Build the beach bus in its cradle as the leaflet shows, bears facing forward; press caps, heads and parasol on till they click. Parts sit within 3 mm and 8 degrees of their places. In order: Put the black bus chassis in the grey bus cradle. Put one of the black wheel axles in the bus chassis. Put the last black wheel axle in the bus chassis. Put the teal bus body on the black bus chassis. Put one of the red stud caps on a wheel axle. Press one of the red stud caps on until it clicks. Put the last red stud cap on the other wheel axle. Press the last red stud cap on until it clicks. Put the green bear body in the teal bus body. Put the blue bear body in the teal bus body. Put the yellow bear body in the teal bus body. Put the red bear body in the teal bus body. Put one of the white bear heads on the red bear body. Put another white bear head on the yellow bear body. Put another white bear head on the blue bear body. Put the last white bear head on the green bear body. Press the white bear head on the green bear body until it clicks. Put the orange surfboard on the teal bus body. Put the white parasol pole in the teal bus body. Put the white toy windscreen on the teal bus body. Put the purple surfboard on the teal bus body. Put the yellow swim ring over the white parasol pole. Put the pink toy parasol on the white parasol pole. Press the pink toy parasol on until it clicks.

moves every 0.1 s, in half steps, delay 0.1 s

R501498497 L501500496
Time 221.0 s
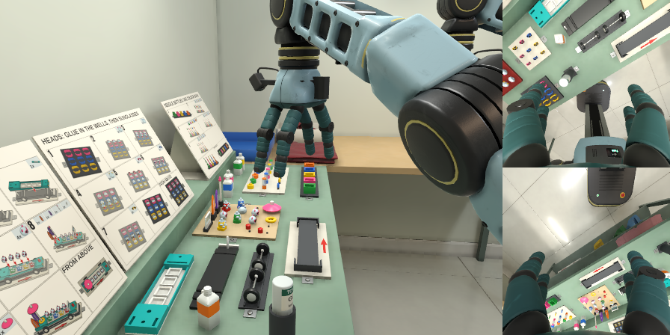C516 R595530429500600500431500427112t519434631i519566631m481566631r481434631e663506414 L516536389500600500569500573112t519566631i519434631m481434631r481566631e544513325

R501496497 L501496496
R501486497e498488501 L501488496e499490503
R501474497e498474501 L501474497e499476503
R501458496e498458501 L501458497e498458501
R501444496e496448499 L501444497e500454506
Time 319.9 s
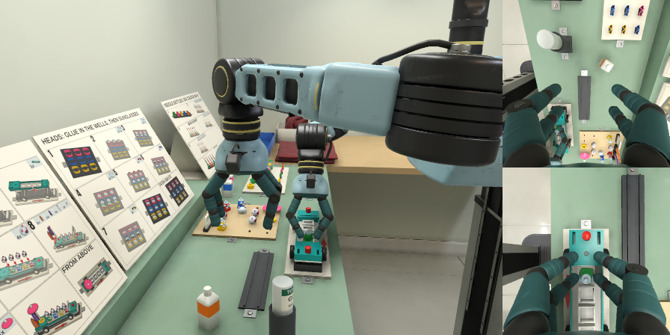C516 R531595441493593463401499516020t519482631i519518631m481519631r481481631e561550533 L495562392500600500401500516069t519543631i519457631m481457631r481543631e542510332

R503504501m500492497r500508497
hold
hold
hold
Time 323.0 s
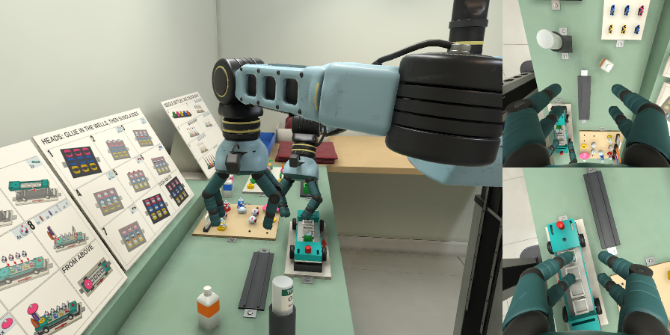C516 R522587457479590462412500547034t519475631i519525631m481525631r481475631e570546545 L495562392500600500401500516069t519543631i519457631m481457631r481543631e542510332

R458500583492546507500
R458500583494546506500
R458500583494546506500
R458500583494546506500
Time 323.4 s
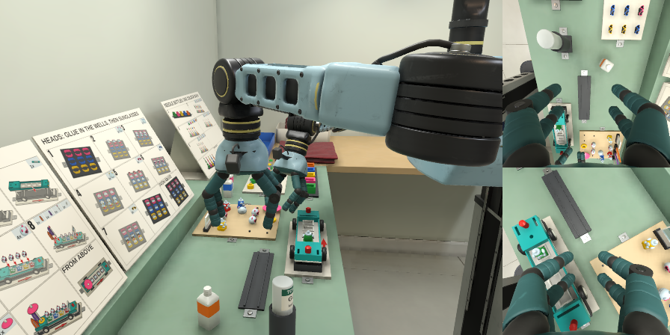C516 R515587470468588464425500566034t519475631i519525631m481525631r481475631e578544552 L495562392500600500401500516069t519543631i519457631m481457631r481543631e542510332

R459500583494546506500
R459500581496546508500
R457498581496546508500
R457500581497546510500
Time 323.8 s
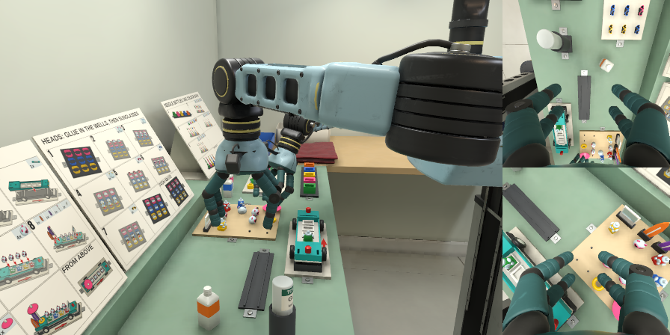C516 R508587483456585471446500584034t519475631i519525631m481525631r481475631e584542556 L495562392500600500401500516069t519543631i519457631m481457631r481543631e542510332

R457498581497546510500
R459500581497546510500
R459500581497546510500
R458500579497546510500
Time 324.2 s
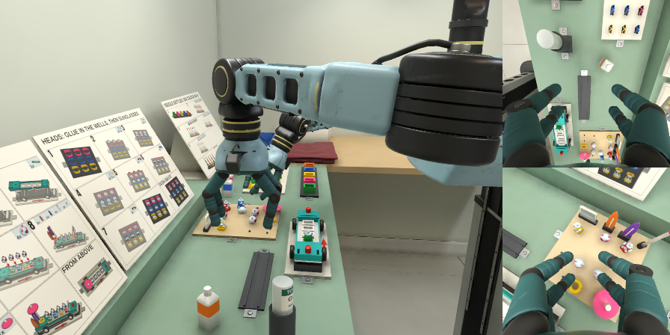C516 R500587497446582483470500595034t519475631i519525631m481525631r481475631e588541558 L495562393500600500401500516069t519543631i519457631m481457631r481543631e542510332

R459504576500546511500
R463510569500546511500
R467520561501544510500
R472528552501540508500
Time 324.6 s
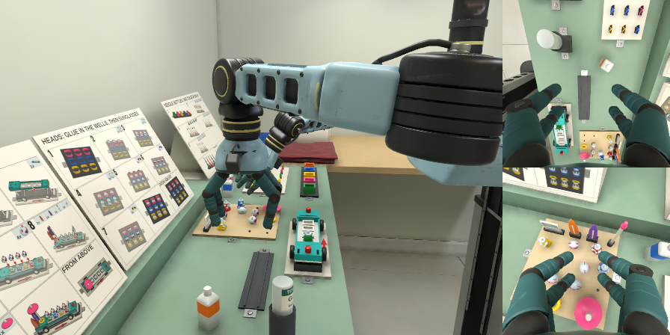C516 R492589512438579499499501600034t519475631i519525631m481525631r481475631e588543557 L495562393500600500401500516069t519543631i519457631m481457631r481543631e542510332

R481532541502532506500
R487530528502524506500
R495520515501514504500
hold
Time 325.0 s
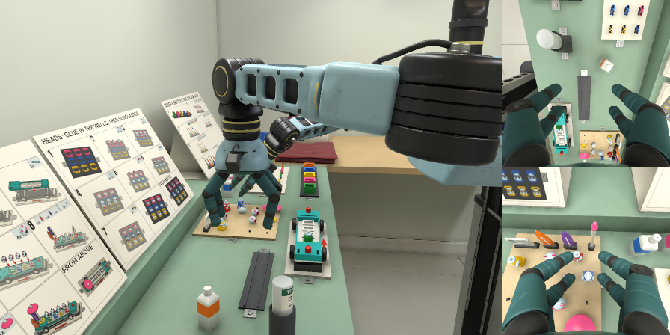C516 R489594518437577509515500599034t519475631i519525631m481525631r481475631e587546555 L495562393500600500401500516069t519543631i519457631m481457631r481543631e542510332

hold
hold
hold
R501514497
R501528496
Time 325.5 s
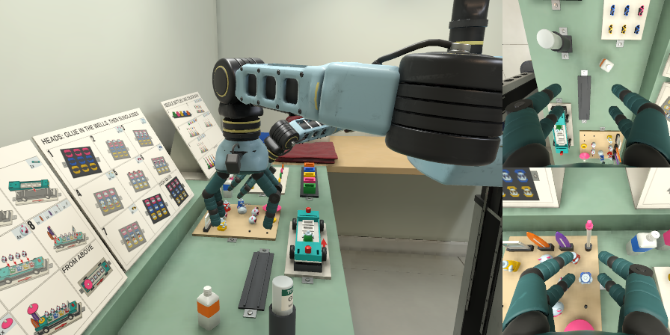C516 R489594518436577510516500599034t519475631i519525631m481525631r481475631e587546555 L495562393500600500401500516069t519543631i519457631m481457631r481543631e542510332

R501538497
R501536497
R502526499
hold
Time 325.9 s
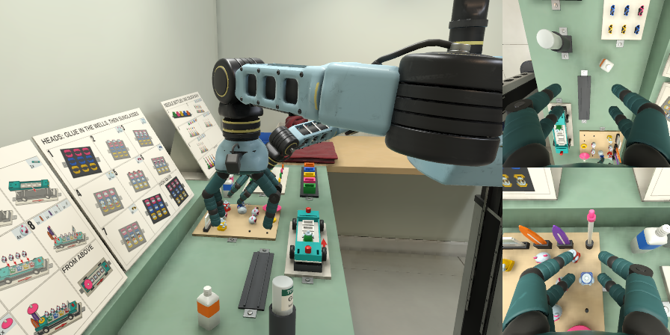C516 R488600518437577510516500599034t519475631i519525631m481525631r481475631e587548554 L495562393500600500401500516069t519543631i519457631m481457631r481543631e542510332

hold
Rt500505500i500495500m500495500r500505500
hold
Rt500505500i500495500m500495500r500505500
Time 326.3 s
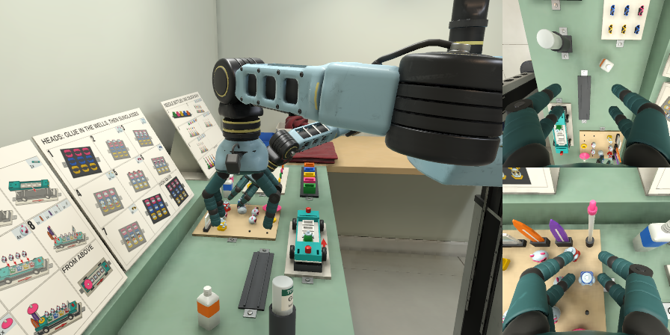C516 R488601517436577510516500599029t519477631i519523631m481523631r481477631e587549554 L495562393500600500401500516069t519543631i519457631m481457631r481543631e542510332

Rt500501499i500497499m500497499r500503499
Rt500502500i500496499m500496499r500503499
Rt500502500r500503499
hold
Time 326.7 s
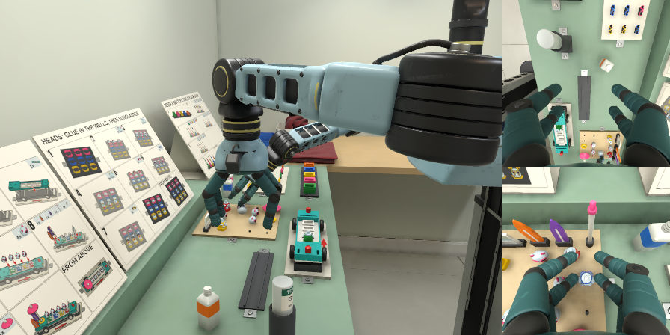C516 R488601517436577510516500599021t519480631i519518631m481520631r481480631e587549554 L495562393500600500401500516069t519543631i519457631m481457631r481543631e542510332

hold
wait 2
R506486498500496500500
R508472493500490500500
R514454485500480500500
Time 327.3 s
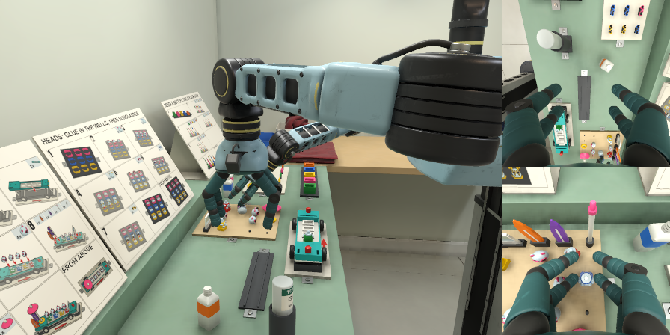C516 R489600517436577509515500599019t519482631i519517630m481519631r481480631e587548554 L495562393500600500401500516069t519543631i519457631m481457631r481543631e542510332

R520446474500470500500
R529444462500462500500
R536450451500456500500
R541464443500452500500
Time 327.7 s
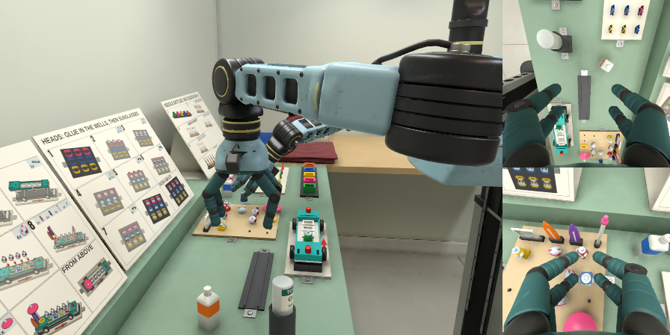C516 R493591511436576497494500600018t519482631i519517630m481519631r481480631e590543558 L495562393500600500401500516069t519543631i519457631m481457631r481543631e542510332

R545478437500452500500
R548488432500452500500
R551496429500452500500
R551498424497450499500
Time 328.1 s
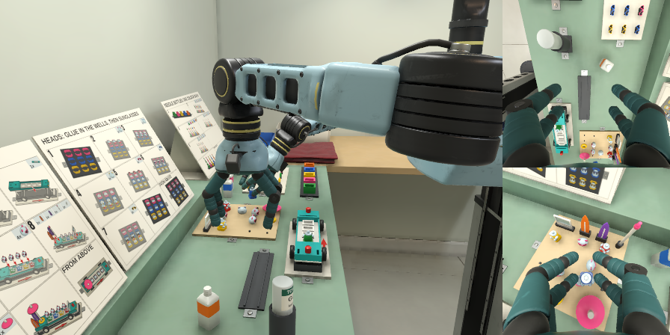C516 R500588500439576480467499594018t519482631i519517630m481519631r481480631e593540560 L495562393500600500401500516069t519543631i519457631m481457631r481543631e542510332

R551500424497450499500
R551498424497452499500
R553500424500452500500
R553500424500452500500
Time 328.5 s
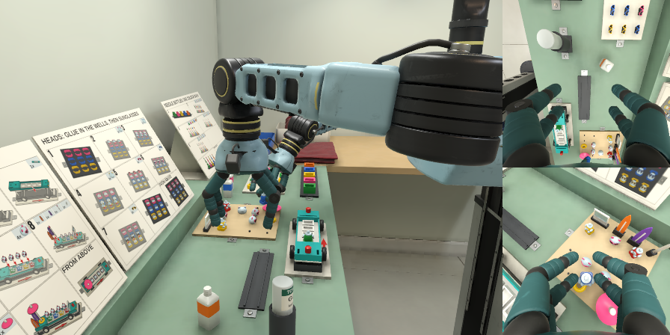C516 R508588489446577465445500584018t519482631i519517630m481519631r481480631e593540560 L495562393500600500401500516069t519543631i519457631m481457631r481543631e542510332

R553500422500450500500
R551500424499450498500
R551498422499450498500
R551498424497452499500
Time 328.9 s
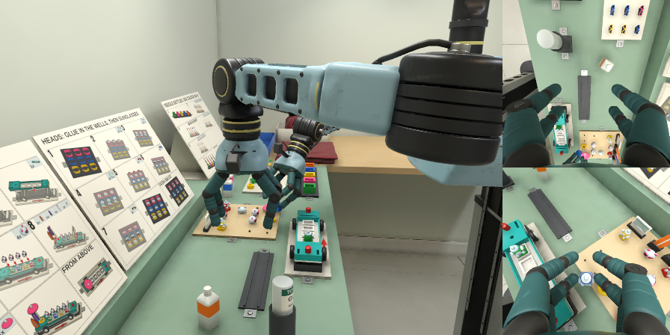C516 R517588474460577450422500562018t519482631i519517630m481519631r481480631e590541559 L495562393500600500401500516069t519543631i519457631m481457631r481543631e542510332

R551498424498452501500
R550500427500452500500
R547502430500452500500
R541504436500456500500
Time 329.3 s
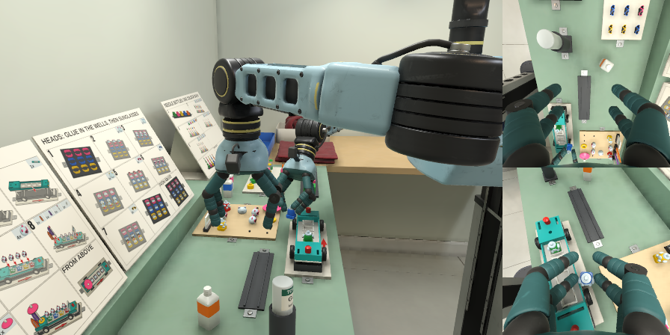C516 R525588462473577442409499542018t519482631i519517630m481519631r481480631e585544555 L495562393500600500401500516069t519543631i519457631m481457631r481543631e542510332

R535506445499460498500
R531512455499468498500
R526516465500476500500
R518512479498486501500
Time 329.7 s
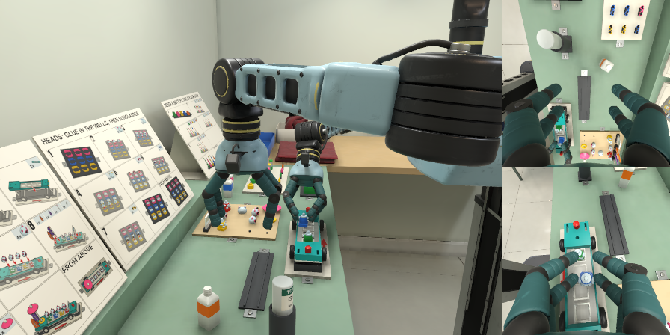C516 R531590453487577437402500521018t519482631i519517630m481519631r481480631e580547551 L495562392500600500401500516069t519543631i519457631m481457631r481543631e542510332

hold
R505502496500498500500
R502500499
hold
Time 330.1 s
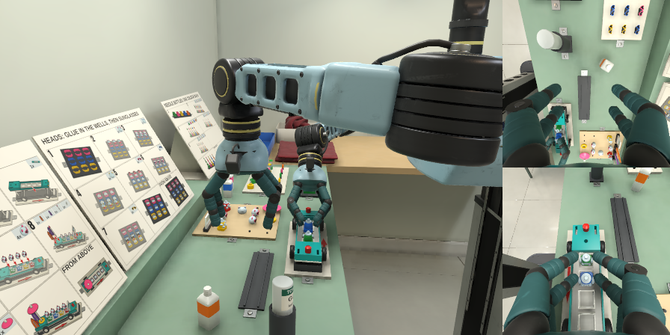C516 R533591451490577436401500516018t519482631i519517630m481519631r481480631e579548551 L495562392500600500401500516069t519543631i519457631m481457631r481543631e542510332

hold
R501504502498500501500
R501508502
R503508501
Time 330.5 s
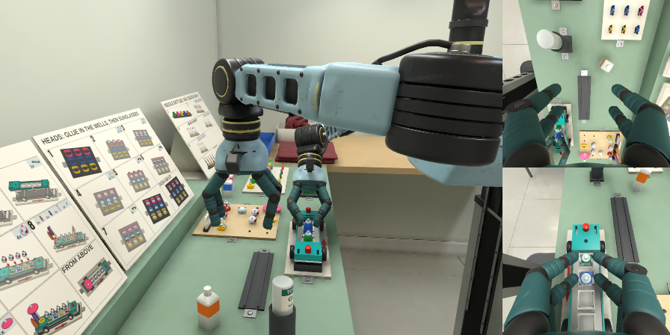C516 R532592451490576436401500516018t519482631i519517630m481519631r481480631e580548551 L495562392500600500401500516069t519543631i519457631m481457631r481543631e542510332

hold
hold
hold
R502500499503498501500
R502500499504498501500
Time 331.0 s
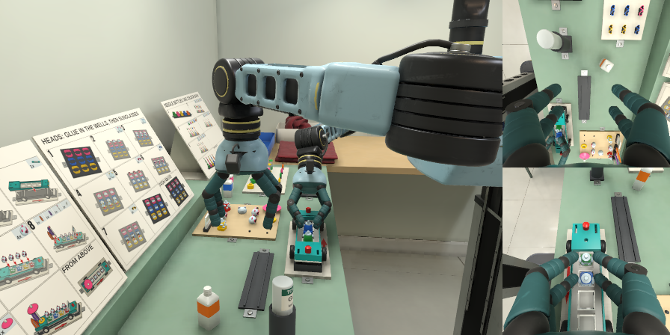C516 R532592451490577436401500515018t519482631i519517630m481519631r481480631e580548551 L495562392500600500401500516069t519543631i519457631m481457631r481543631e542510332

R502502499504498501500
R502504499e493496498
R502506499e496496499
R503506501
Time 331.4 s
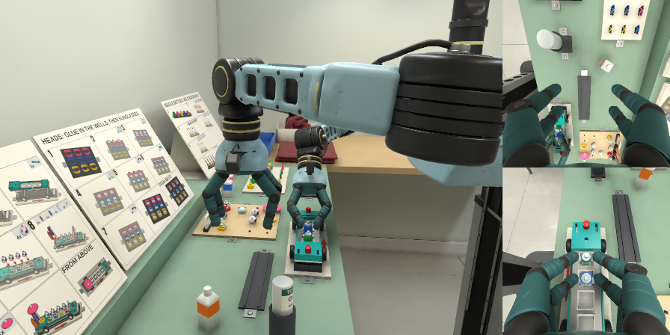C516 R532593451490578438401499515018t519482631i519517630m481519631r481480631e579548550 L495562392500600500401500516069t519543631i519457631m481457631r481543631e542510332

R503504501
hold
hold
hold
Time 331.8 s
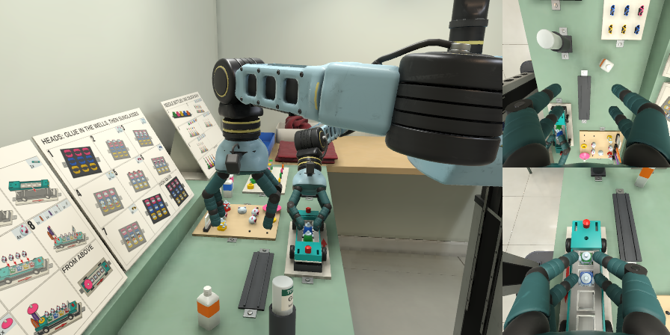C516 R532594451490578438401499515018t519482631i519517630m481519631r481480631e579548550 L495562392500600500401500516069t519543631i519457631m481457631r481543631e542510332

R502502499
R502504499
R503506501
hold
R503504501
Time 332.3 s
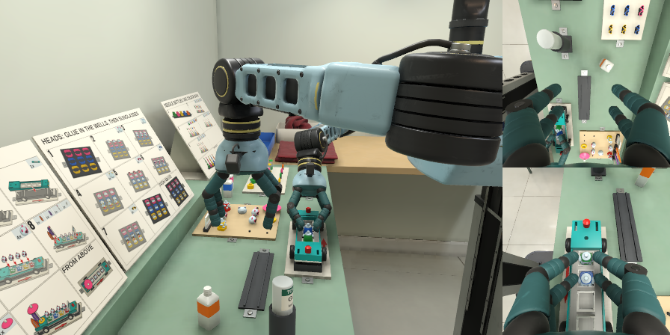C516 R532594451490578438401499515018t519482631i519517630m481519631r481480631e579548550 L495562392500600500401500516069t519543631i519457631m481457631r481543631e542510332

hold
R502500499
hold
hold
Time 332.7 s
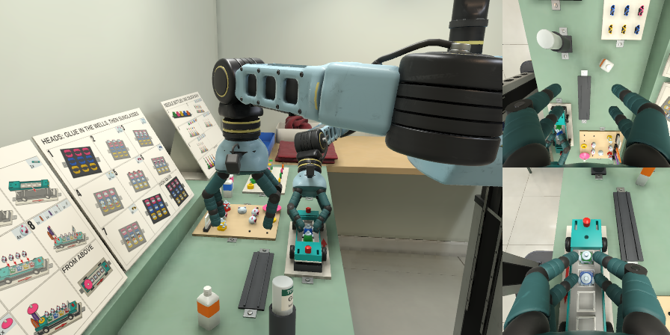C516 R532595451490578438401499515018t519482631i519517630m481519631r481480631e579548550 L495562392500600500401500516069t519543631i519457631m481457631r481543631e542510332

Rt500499500
Rt500498500i500503500m500501500r500501500
Rt500496500i500505500m500503500r500498500
Rt500496500i500506500m500504500r500497500
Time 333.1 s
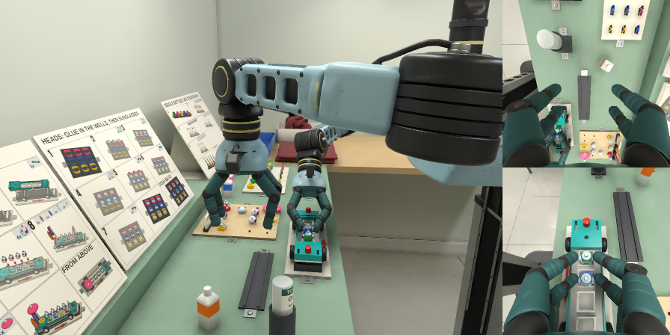C516 R532595451490578438401499515021t519481631i519518630m481520631r481480631e579548550 L495562392500600500401500516069t519543631i519457631m481457631r481543631e542510332

Ri500504500r500497500
hold
hold
hold
R503478501
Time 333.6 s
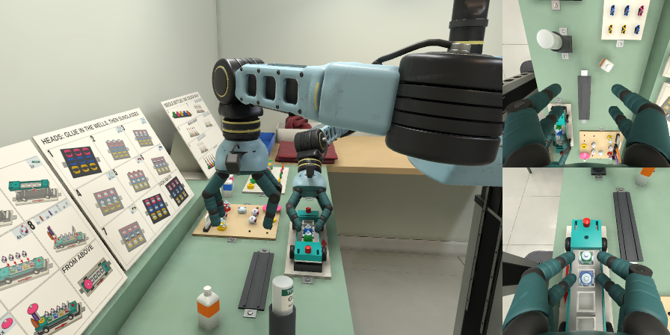C516 R532595451490578438401499515029t519477631i519523630m481523631r481477631e579548550 L495562392500600500401500516069t519543631i519457631m481457631r481543631e542510332

R499460503
R486450509498510501500
R474456516498520501500t500498500i500502500m500502500r500498500
R466472518498534501500
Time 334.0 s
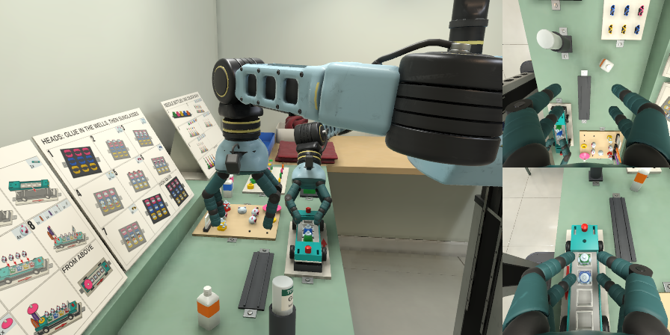C516 R530588452487577438402499519030t519477631i519523630m481524631r481477631e579546551 L495562392500600500401500516069t519543631i519457631m481457631r481543631e542510332

R465484521496542501500
R463492522496546501500
R459496523496548501500
R456498524497548503500
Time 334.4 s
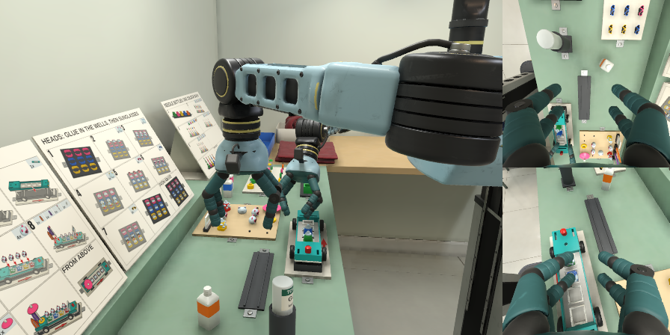C516 R523586456472576442410500543033t519475631i519525630m481525631r481475631e580546552 L495562392500600500401500516069t519543631i519457631m481457631r481543631e542510332

R452500526497548503500
R451500528497548503500
R449500529497548503500
R449498529498548505500
